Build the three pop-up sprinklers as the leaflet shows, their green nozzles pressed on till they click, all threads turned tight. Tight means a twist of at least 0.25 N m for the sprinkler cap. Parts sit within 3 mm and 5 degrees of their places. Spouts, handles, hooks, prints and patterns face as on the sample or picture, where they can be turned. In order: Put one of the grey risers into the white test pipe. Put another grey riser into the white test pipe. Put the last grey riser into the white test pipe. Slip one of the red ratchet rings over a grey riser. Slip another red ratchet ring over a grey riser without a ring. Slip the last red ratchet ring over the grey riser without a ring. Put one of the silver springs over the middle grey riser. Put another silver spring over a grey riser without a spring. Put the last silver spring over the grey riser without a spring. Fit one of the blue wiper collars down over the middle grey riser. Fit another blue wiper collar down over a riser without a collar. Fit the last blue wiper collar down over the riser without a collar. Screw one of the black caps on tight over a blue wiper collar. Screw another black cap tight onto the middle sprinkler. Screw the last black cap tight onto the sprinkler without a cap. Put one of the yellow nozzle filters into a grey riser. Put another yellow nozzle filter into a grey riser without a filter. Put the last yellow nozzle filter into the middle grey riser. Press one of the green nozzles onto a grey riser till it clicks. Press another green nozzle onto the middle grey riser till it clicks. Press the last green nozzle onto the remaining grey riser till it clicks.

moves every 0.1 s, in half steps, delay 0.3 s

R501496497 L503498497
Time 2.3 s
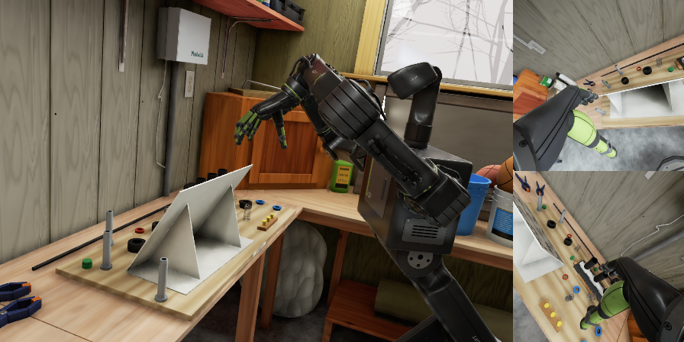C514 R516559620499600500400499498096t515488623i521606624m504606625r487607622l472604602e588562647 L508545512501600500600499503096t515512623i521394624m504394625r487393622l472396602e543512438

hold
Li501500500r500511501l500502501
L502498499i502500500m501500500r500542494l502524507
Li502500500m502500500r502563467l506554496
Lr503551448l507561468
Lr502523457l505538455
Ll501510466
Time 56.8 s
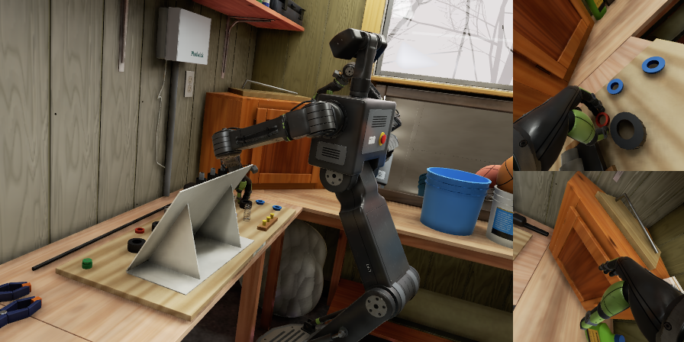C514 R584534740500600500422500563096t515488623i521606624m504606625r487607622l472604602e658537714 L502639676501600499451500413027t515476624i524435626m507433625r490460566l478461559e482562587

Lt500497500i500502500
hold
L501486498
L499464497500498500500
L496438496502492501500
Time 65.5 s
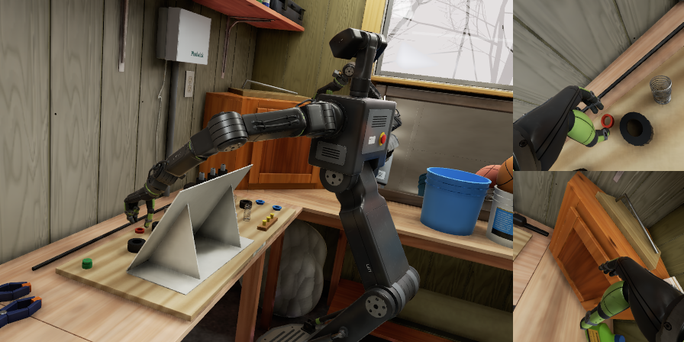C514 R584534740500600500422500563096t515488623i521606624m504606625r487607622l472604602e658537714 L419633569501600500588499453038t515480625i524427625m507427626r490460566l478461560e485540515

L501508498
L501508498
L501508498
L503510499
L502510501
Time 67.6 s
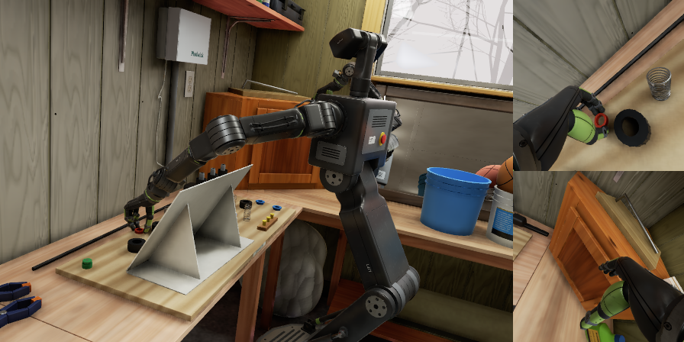C514 R584534740500600500422500563096t515488623i521606624m504606625r487607622l472604602e658537714 L419638569501600500588499453026t515475625i524436625m506433626r490460566l478461560e484543517

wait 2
R487506478500496500500t500509501i500491501m500491500r500491500l500493504 L503488499
R470516454500494500500t500512501i500488501m500488500r500488500l500491505 L503478499
R454528435500490500500t500513501i500487501m500488500r500488500l501491504e491498504 L503468504m500502499r500499499l500499499
R446538424500488500500t500512500i500489500m500488500r500488500l501490504 L507462508
R444544419499488502500t500512500i500489500m500488500r500488500l500492502 L513456513500502500500
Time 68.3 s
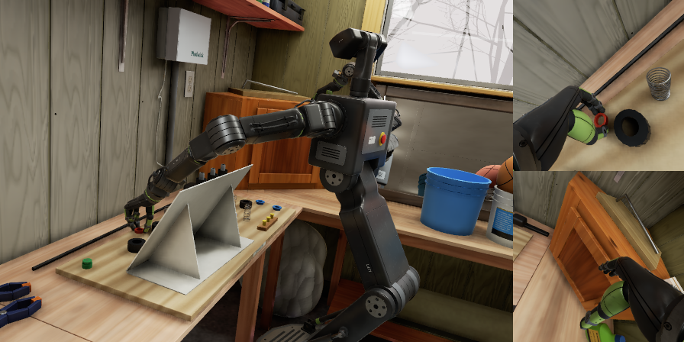C514 R583535738500600500422500562096t515490624i521603625m504604625r488604622l472603603e658537714 L419638569501600500588499453025t515474624i524436626m507432625r490460563l479461557e484543517

R444546419499486502500t500512500i500490500m500488500r500488500l500484502 L518454522500504500500
R444546420500486500500t500512500i500489500m500488500r500488500 L521454526500504500500
R444548420500486500500t500500499i500500499m500499500r500495500l500495500 L522458527500504500500
R444548420499486502500t501513498i500493499m500497499r500495500l500498500e433530514 L524460528500504500500
R445548421499488502500t500502500i500495500m500495500r500496500l500498500e438522512 L526460529500504500500
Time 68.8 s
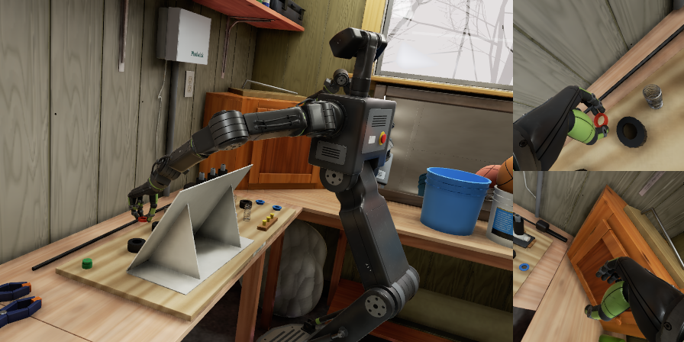C514 R568545719500600501415500553058t515510624i521583626m504584625r488584622l472585609e650542718 L422628573501600500588500452025t515474624i524436626m507432625r490459562l479460556e486539513

R447548422500488500500t500503500i500495500m500495500 L527460531500504500500
R447548422500486500500i500500501m500499500 L526462533501504498500
R444550423499486502500t501520496i500490498m500496499e419532497 L526464533501504498500
R444550423499488502500t500501500i500499500m500498500e422522495 L529466532500504500500
R447550422500488500500t501512498i500493498m500495499e419528489 L529466532
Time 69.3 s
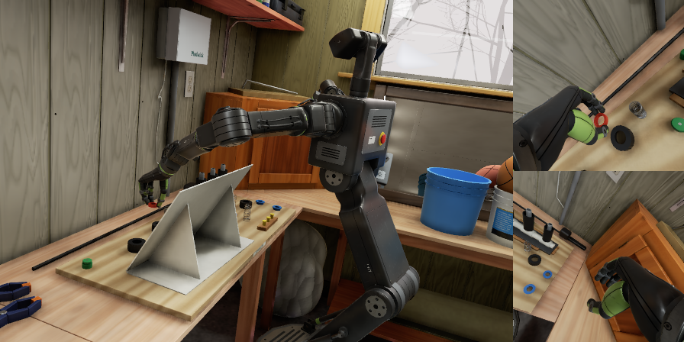C514 R553559698500600501410500543040t515519624i521574625m504575625r488574622l472577610e630551721 L428617580500600500586500449025t515474624i524436626m507432625r490459562l479460556e488536511

R447550422500486500500t499491502i500505501m500501501 L528466534500504500500
R446552424499486502500 L530468535
R446552424499486502500 L530466538500504500500
R448552425500488500500 L530466538500504500500
R448552425500488500500 L531470536500504500500
